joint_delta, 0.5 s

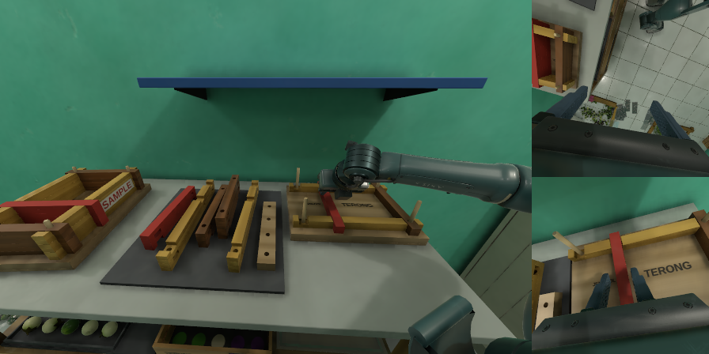R joints 121 79 -117 123 -123 75 74, 479 -403 935, 60 -29 -75, -44 -90 0, 36. L joints 156 56 -129 77 -61 116 -94, 400 422 1156, 0 -1 -100, -94 34 0, 110. Torso joints 284. Base. Camera 113 -36 1240, 81 -34 -47, -39 -92 0

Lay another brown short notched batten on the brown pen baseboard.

R550318548410645569534500 L500499500499500500500500 B500500500
